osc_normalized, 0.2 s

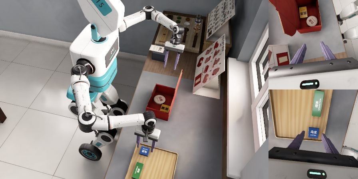R 488 -387 61, -1 -7 -100, -100 2 1, 72. L 480 216 159, -1 -42 -91, -100 2 0, 60. Base. Camera 629 -1070 1298, -20 65 -74, 95 32 2

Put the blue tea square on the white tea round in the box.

[0.000, 0.009, -0.119, 0.001, -0.001, 0.039, -0.12, 0.000, 0.000, 0.000, 0.000, 0.000, 0.000, 0.06, 0.000, 0.000, 0.000]
